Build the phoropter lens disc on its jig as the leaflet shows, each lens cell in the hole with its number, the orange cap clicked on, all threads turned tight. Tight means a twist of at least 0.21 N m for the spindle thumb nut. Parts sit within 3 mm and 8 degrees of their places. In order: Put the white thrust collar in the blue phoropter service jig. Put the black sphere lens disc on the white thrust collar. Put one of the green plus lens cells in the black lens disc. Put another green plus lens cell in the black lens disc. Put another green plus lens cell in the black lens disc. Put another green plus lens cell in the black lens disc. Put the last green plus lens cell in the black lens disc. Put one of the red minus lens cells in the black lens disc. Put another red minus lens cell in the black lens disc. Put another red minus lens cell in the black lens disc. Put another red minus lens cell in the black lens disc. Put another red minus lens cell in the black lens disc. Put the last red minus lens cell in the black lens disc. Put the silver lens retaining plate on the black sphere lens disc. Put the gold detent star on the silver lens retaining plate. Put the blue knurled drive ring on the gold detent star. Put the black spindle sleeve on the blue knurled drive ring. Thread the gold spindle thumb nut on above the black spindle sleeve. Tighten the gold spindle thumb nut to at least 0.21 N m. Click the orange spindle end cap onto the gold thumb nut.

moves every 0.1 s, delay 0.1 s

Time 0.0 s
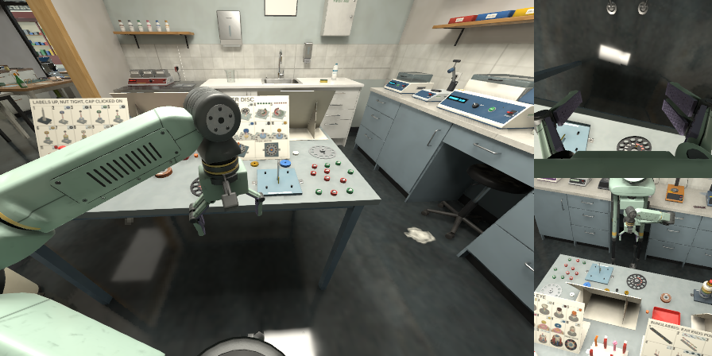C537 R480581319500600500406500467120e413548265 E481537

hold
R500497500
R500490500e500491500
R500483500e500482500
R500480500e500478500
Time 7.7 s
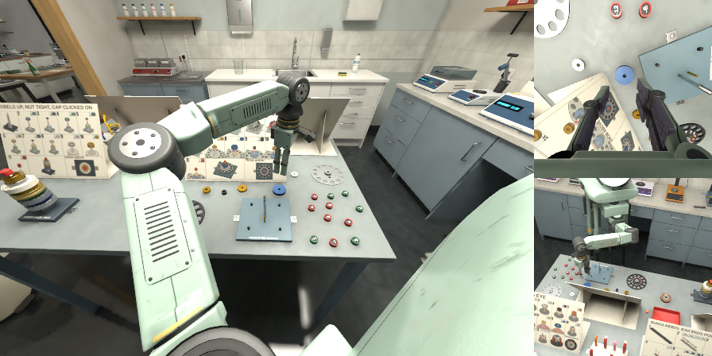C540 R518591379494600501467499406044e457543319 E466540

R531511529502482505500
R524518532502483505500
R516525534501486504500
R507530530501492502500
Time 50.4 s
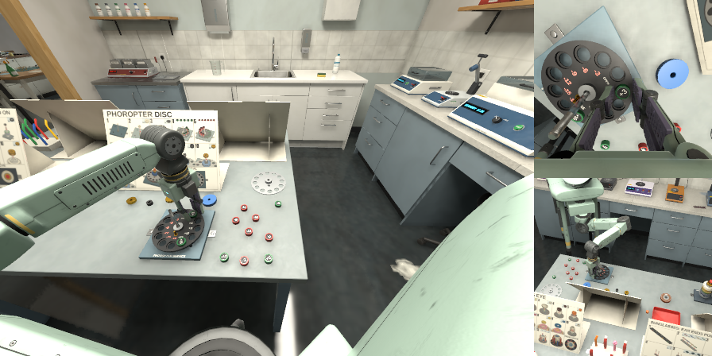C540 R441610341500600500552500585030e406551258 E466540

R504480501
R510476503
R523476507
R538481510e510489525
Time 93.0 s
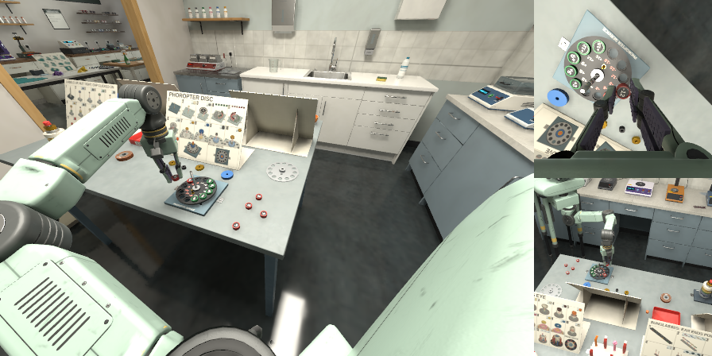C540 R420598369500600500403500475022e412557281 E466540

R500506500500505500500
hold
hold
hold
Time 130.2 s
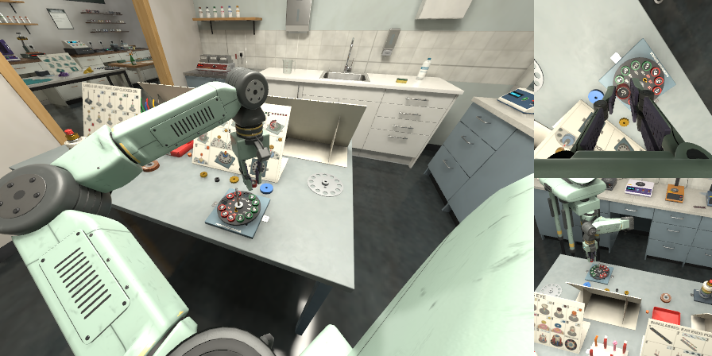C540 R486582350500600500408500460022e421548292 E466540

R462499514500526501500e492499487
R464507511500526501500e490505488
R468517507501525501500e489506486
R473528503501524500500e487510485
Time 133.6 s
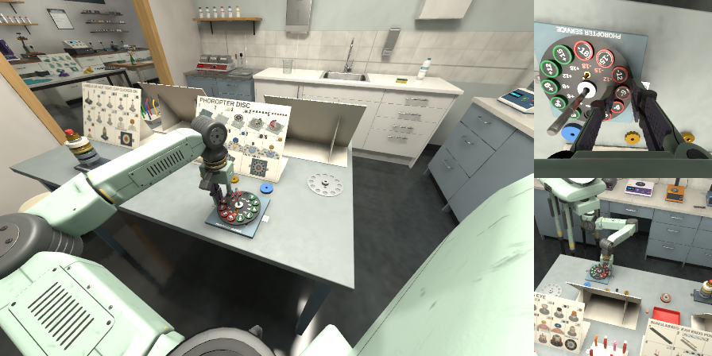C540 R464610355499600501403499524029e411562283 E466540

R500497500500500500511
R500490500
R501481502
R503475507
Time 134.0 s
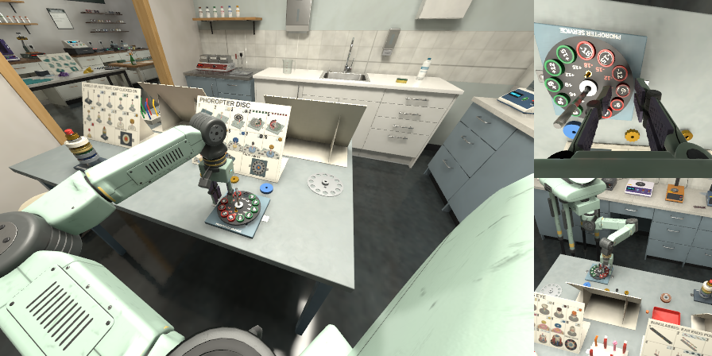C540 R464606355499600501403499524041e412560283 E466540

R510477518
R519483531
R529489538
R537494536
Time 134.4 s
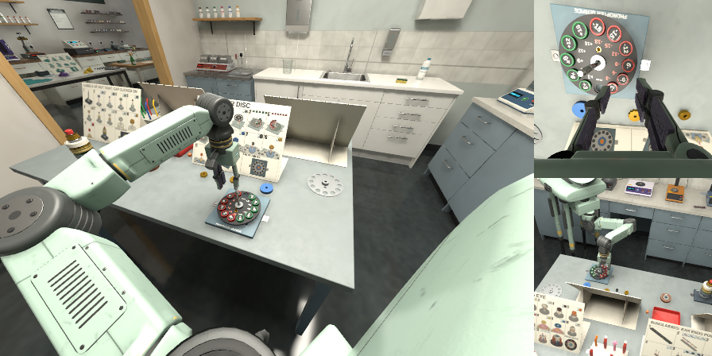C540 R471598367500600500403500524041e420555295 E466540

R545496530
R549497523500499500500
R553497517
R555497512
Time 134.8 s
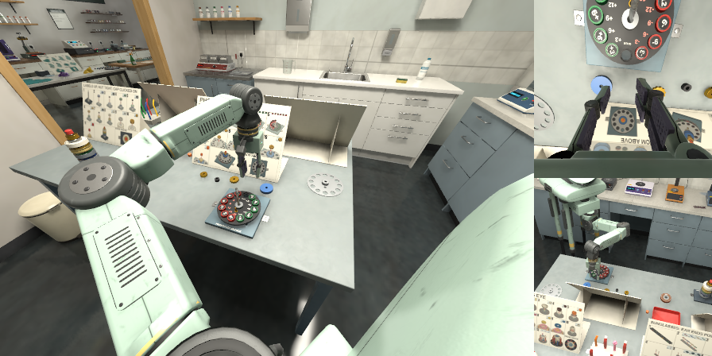C540 R492596378500600499403500523041e435553310 E466540

R555498508
R555499505
R555500504
R555502504
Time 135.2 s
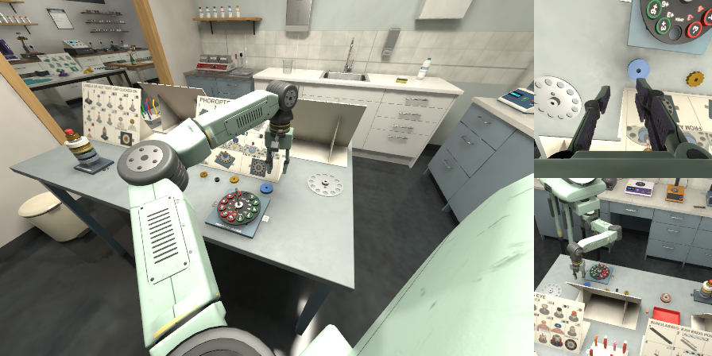C540 R516595380499600499403500523041e451552320 E466540

R555503505
R555504505
R555507506
R555511507
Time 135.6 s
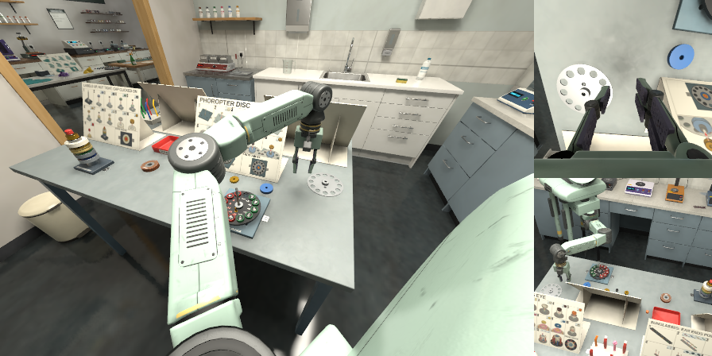C540 R539597383499600499403499523041e470553328 E466540

R551515508
R545520508
R533522507
R518519504
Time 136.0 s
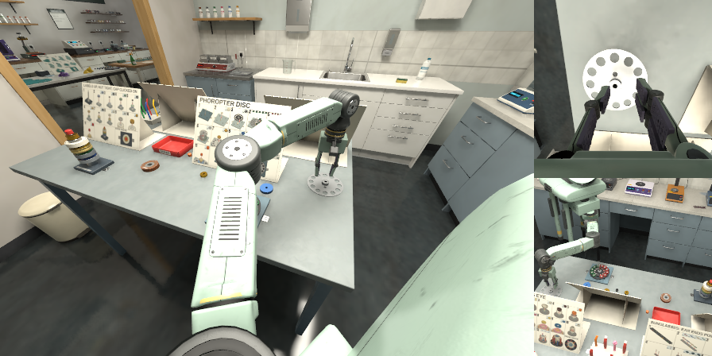C540 R559605386499600499403499523041e489557331 E466540

R505512502
R501505500501500499500
hold
R500500500
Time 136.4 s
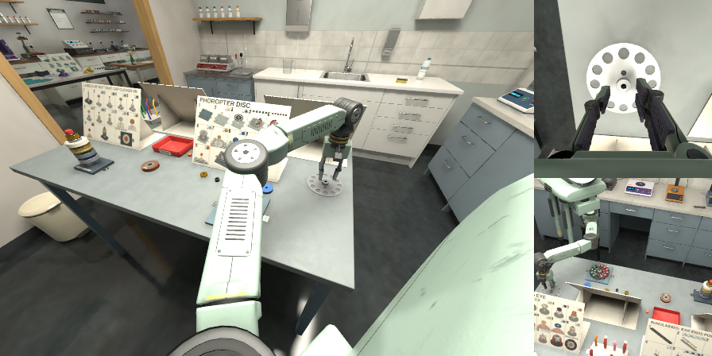C540 R560608386500600500403500523041e489559332 E466540

hold
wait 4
R499508501
R499515501
R499518501
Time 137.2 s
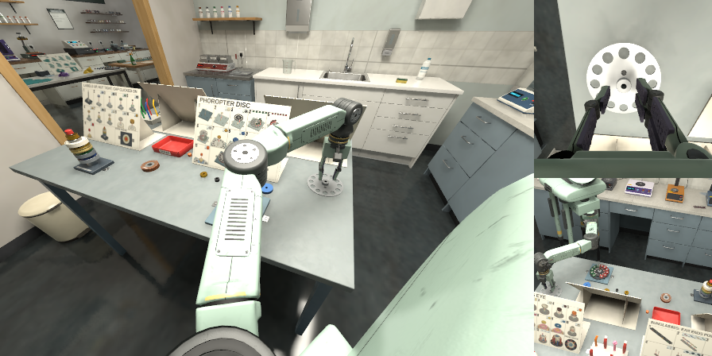C540 R560611386500600500403500523041e489560332 E466540

R500515500
R500509500
R500503500
hold
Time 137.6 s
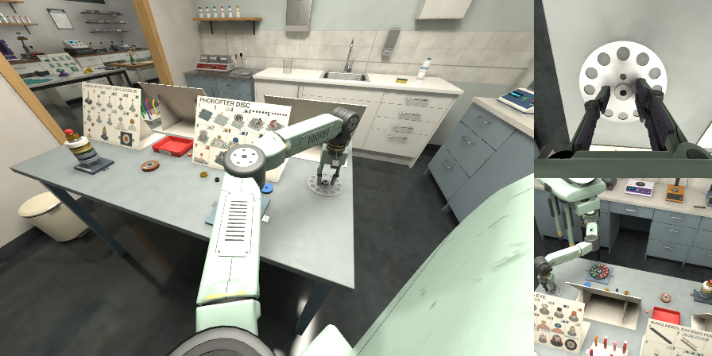C540 R560616387500600500403500523041e488562332 E466540

R500500500500500500460
R500500500
hold
hold
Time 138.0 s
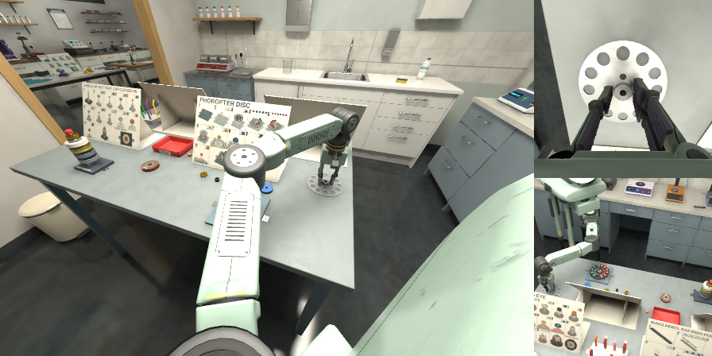C540 R560616386500600500403500523027e488562332 E466540

hold
hold
hold
hold
R499492500
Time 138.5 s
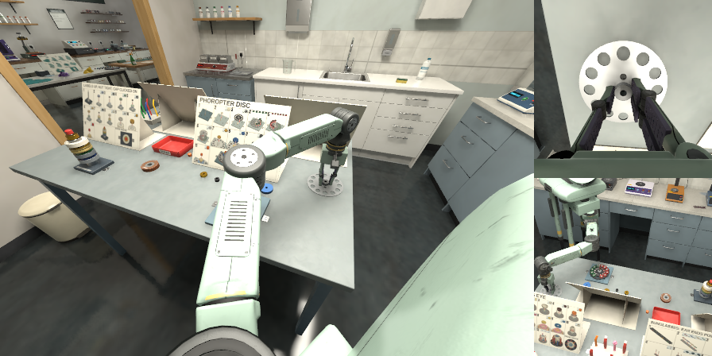C540 R560616386500600500403500523026e488562332 E466540

R496482499
R486470495
R474463491500501500500
R464463488500502500500
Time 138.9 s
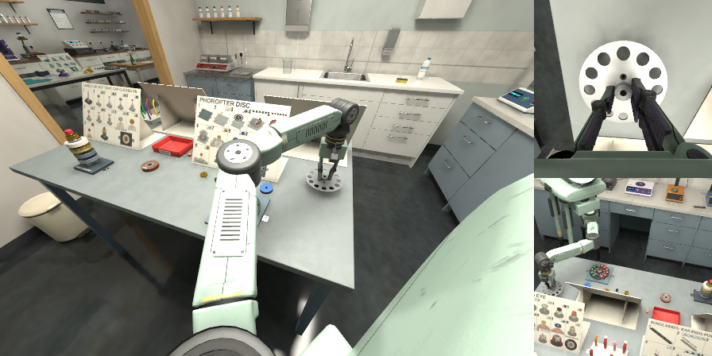C540 R554605385500600501403500524026e482556331 E466540

R458466486499503500500
R454471486499503500500
R451475486499503501500
R449478486
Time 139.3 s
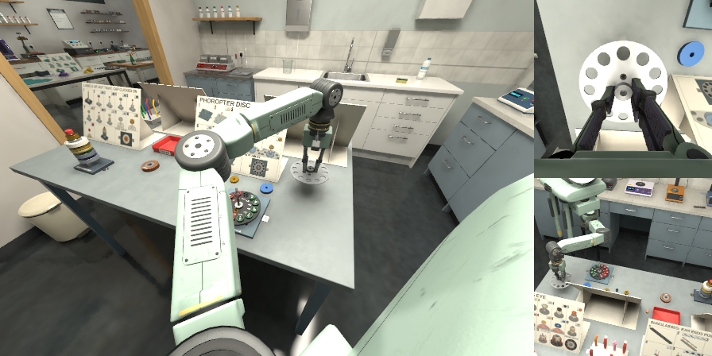C540 R535592379500600501404500528026e464550325 E466540

R448480486499502500500
R448483487499503500500
R447485488499503501500
R445487488499503501500
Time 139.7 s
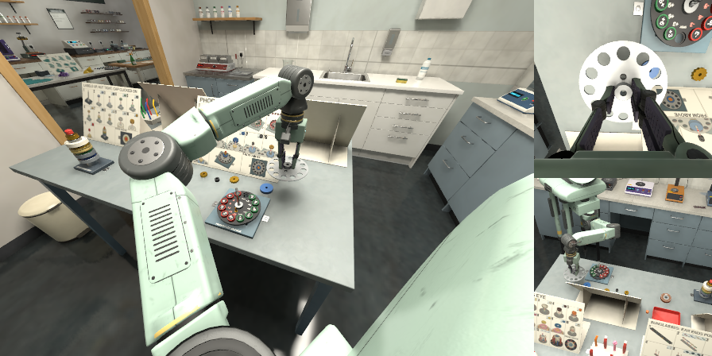C540 R512584373500600501405500531026e446547316 E466540

R445488488
R445491488500501500500
R444493489
R444495489
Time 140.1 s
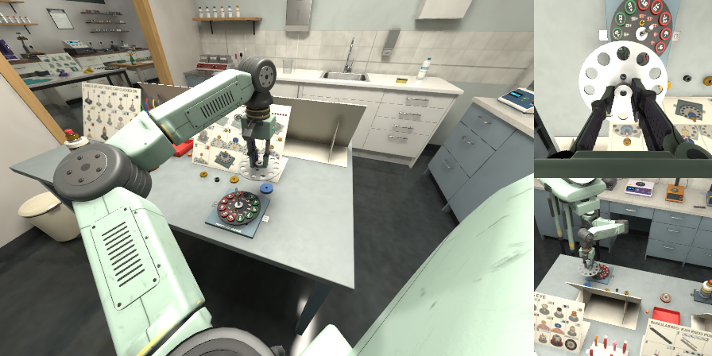C540 R488580368500600501406500533026e431548304 E466540

R446497489
R445501489e474504471
R446503490e477505472
R449505490e480507474
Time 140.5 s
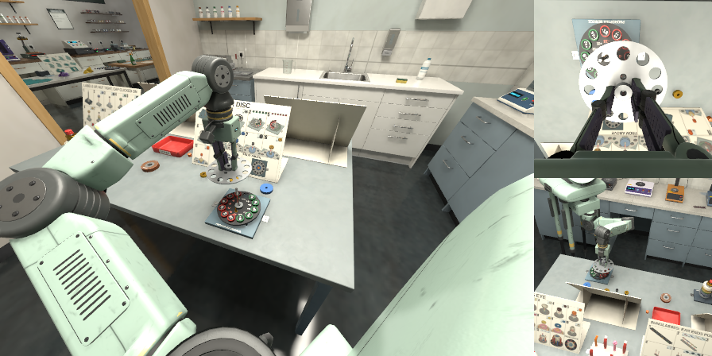C540 R465580363500600501406500533026e419550291 E466540

R453507491499498500500e483507476
R466506494499497501500e490498480
R481504497500497501500e496489485
R492501499e499490491
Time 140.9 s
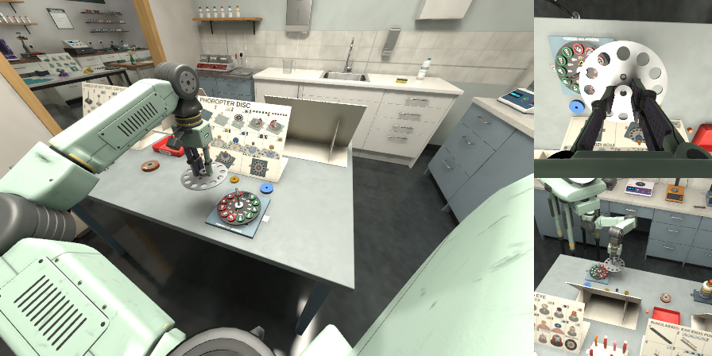C540 R450583360500600500405500530026e414550282 E466540

R497500500500499500500e500496497
hold
hold
hold
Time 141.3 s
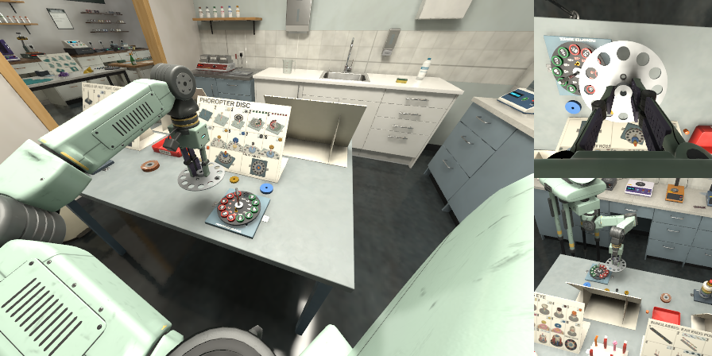C540 R449583360500600500404500529026e414549281 E466540

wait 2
R507500497
R516500494
R529499490500501500500
R538499488500502500500
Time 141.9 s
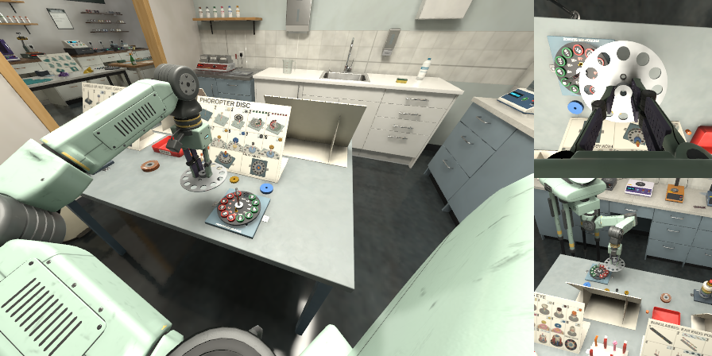C540 R453583359500600500404500529026e415548282 E466540

R543500486
R542501486500501499500
R537504487500502499500
R528507490500503500500
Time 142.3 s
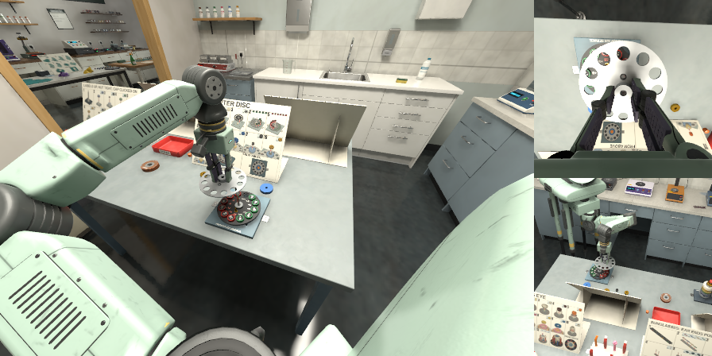C540 R471583353500600501405499532026e417547285 E466540

R516511495
R506513498
R500511500
R499508500
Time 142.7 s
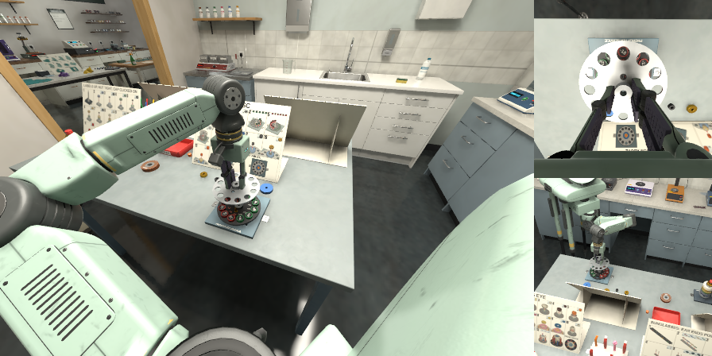C540 R477588351499600501406499534026e417548286 E466540

hold
R500501500
hold
hold
R500507500
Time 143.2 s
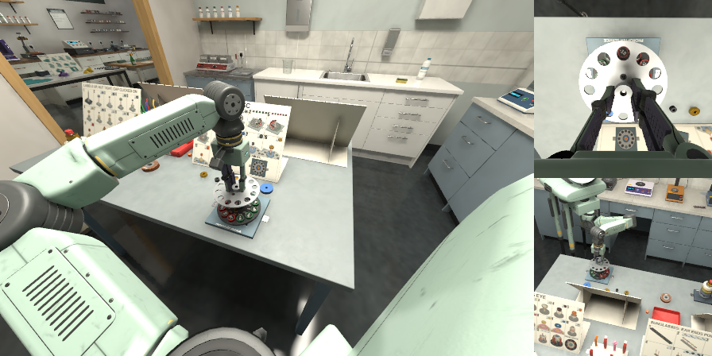C540 R477590351500600501406499534026e417549286 E466540

R500517500
R500527500e496509499
R500533500
R500527500
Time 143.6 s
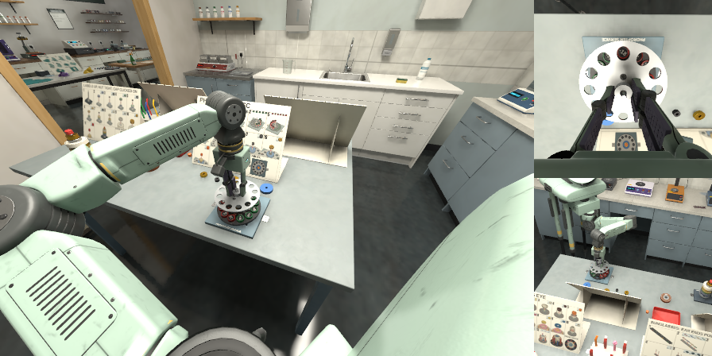C540 R477599351499600500406499534026e415553286 E466540

R500518500
R500512500
R500509500
hold
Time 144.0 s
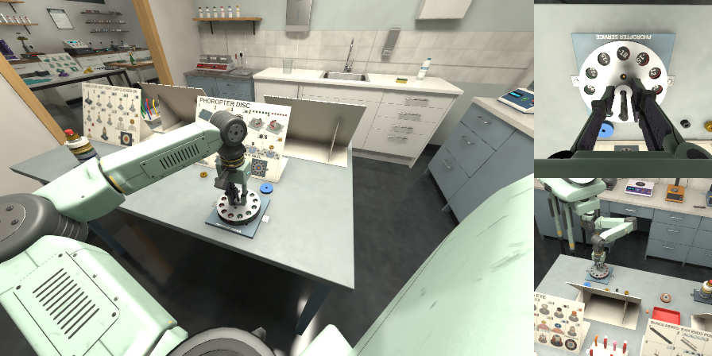C540 R477607351500600501406499534026e414556286 E466540

R500502500
hold
hold
R500502500500500500512
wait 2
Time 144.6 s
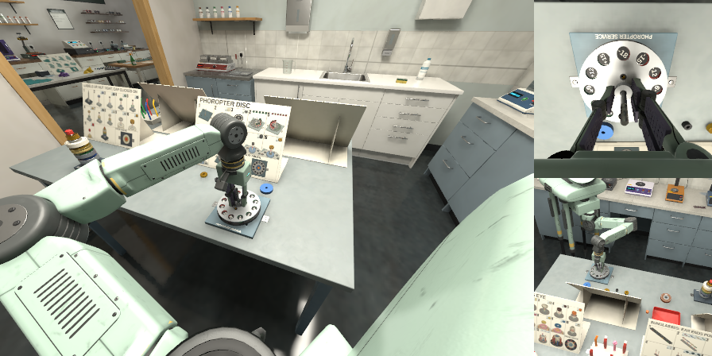C540 R477607351500600501406499534028e414557287 E466540

hold
hold
hold
R500496500
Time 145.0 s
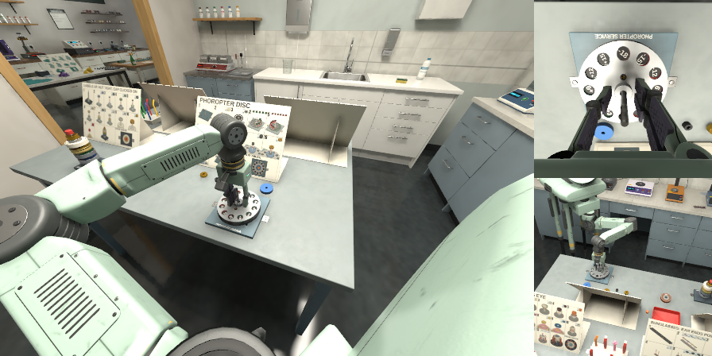C540 R477607351500600501406499534038e414557287 E466540

R500489500
R500476500
R500462500
R500456501500500500515
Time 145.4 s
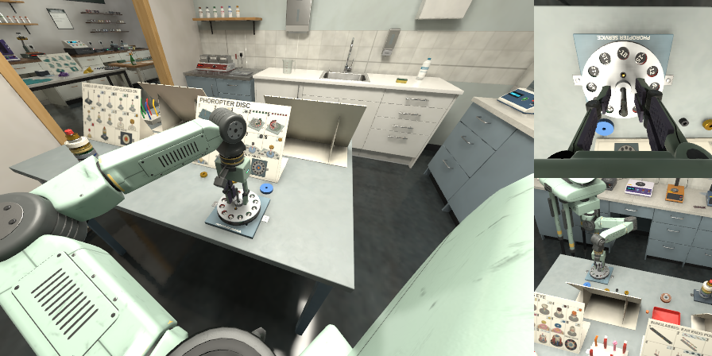C540 R477600351500600501406499534038e416552286 E466540

R500456502500499500500
R497466511499496500500
R494477524499494500500
R491491535500491500500
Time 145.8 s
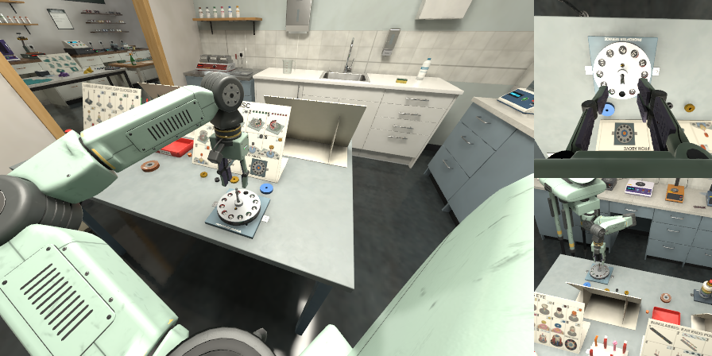C540 R476583354500600500405500530053e420545289 E466540

R490505543500487500500
R489517546500485500500
R490527543501484500500
R490534540501483501500
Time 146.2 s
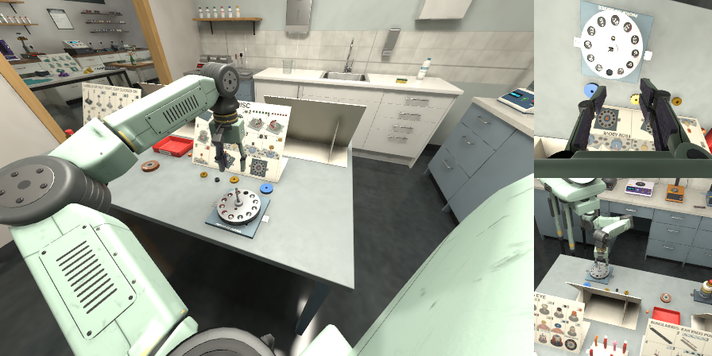C540 R472586372500600499401501511053e426548299 E466540

R489536537501484501500
R490538535501486500500
R491539530501488500500
R494535522501491501500
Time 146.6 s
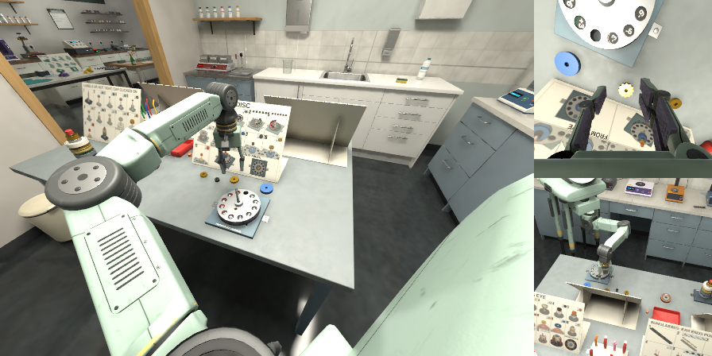C540 R468601387501600499401501489053e431555307 E466540

R497526512502494501500
R499515504
hold
hold
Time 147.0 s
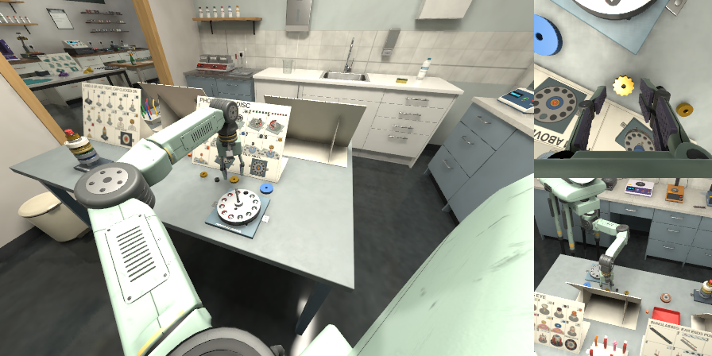C540 R466611392500600500402500482053e432559309 E466540

hold
hold
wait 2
R500502500500504500500
R500504500500508500500
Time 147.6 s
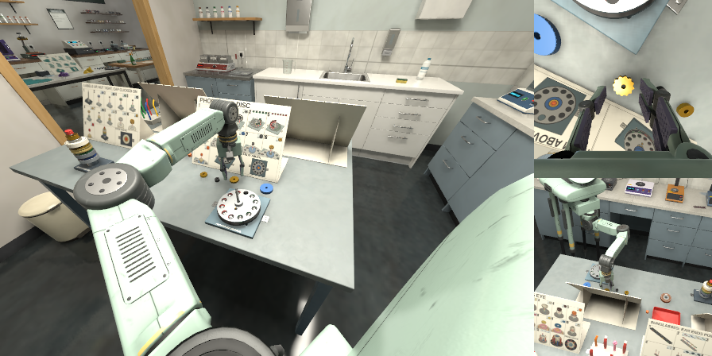C540 R466611392500600501402500483053e431559309 E466540

R499508500500511500500
R499511500500512500500
R500512500500508500500
R500510500
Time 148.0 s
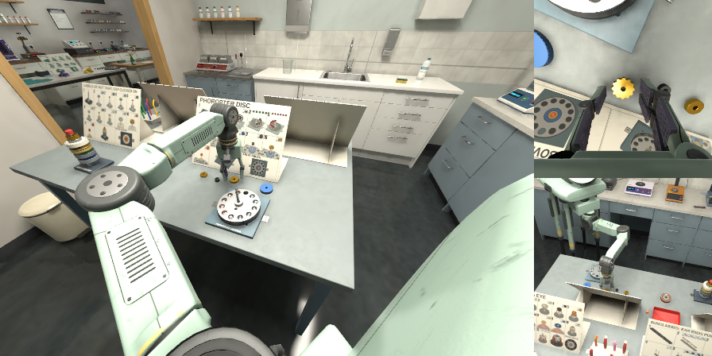C540 R466614392500600501400500498053e431561309 E466540

R500506500
hold
hold
R500500500500500500460
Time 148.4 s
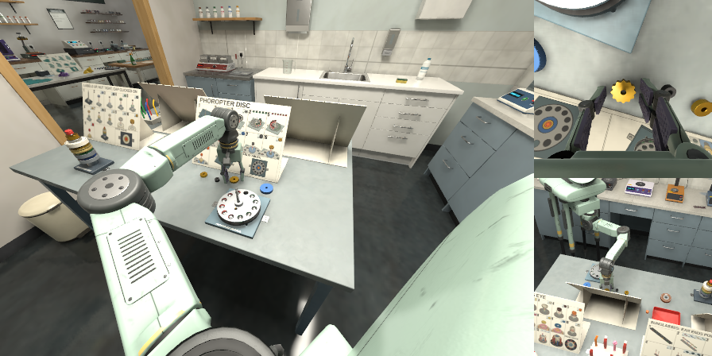C540 R466617392500600501400500499053e430562309 E466540

R500500500500500500460
R500500500500500500460
R500500500500500500460
R500500500500500500460
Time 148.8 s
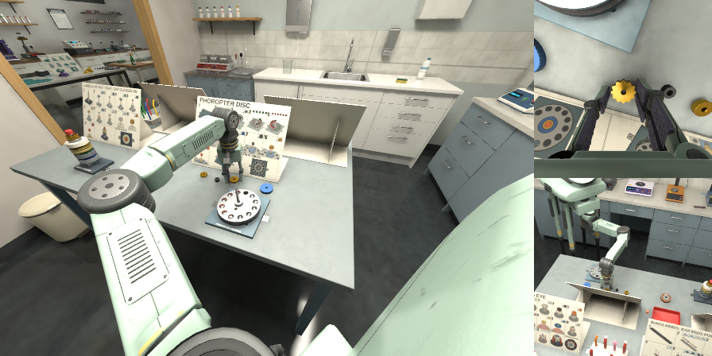C540 R466617392500600501400500499037e430562309 E466540

R500500500500500500490
R500500500500500500490
R500500500500500500490
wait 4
R500492499
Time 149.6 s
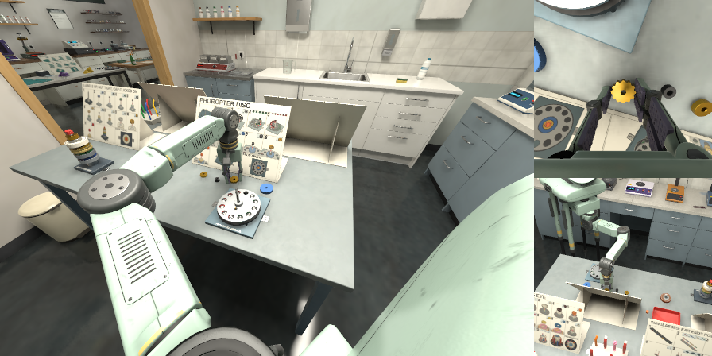C540 R466617392500600501400500499037e430562309 E466540

R500483497
R503472487500498500500
R507464477500496500500
R510462467499495500500
